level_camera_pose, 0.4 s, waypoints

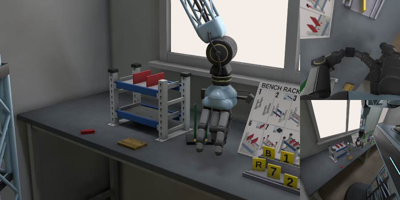R 215 522 1399, 1 100 2, -48 2 -88, 25, tips 0 -25 175, 30 95 176, 0 23 177, -30 95 176. Camera 604, 0 27 96, 100 1 0
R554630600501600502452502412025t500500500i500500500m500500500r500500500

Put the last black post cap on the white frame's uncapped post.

R537610618500600502499502400010t500507498m500489497
